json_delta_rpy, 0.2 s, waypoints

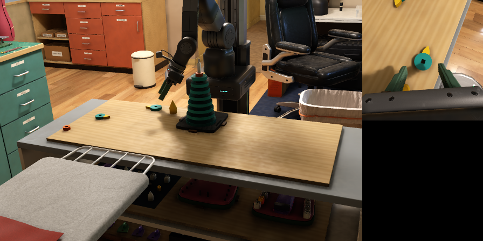R 399 -136 77, 23 -46 -86, -89 -45 0, 64. Base. Camera 1922 642 662, -84 -38 -38, -40 92 -5

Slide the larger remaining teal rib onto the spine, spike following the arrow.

{"arm": {"position": {"x": 0.0, "y": 0.0, "z": -14.0}, "rotation": {"roll": 0.3, "pitch": 0.3, "yaw": 0.0}}, "base": {"forward": -0.3, "left": 0.3, "turn_left": 0.0}}
